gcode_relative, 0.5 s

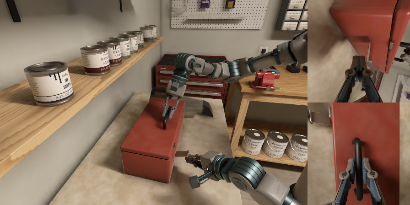R 561 -116 178, 26 35 -90, 96 -11 24, 13. L 464 24 82, 59 -64 -50, 34 -36 87, 0. Camera 510 508 570, 15 -87 -48, -99 -16 -2

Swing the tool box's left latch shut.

T1 G91 G1 X0.0 Y-0.1 Z0.0 A0.0 B0.0 C0.0 S0.1
T2 G91 G1 X19.6 Y-2.6 Z28.9
